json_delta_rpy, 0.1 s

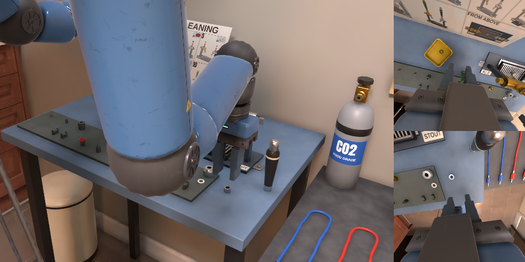R 466 -140 927, 0 0 -100, 1 -100 0, 28. L 643 233 977, 13 2 -99, 10 -100 0, 28. Base. Camera -143 -435 1360, 76 46 -46, 54 -84 4

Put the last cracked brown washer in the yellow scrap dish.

{"left": {"position": {"x": 0.3, "y": -17.0, "z": 15.3}, "rotation": {"roll": 0.0, "pitch": 0.7, "yaw": -0.8}}}
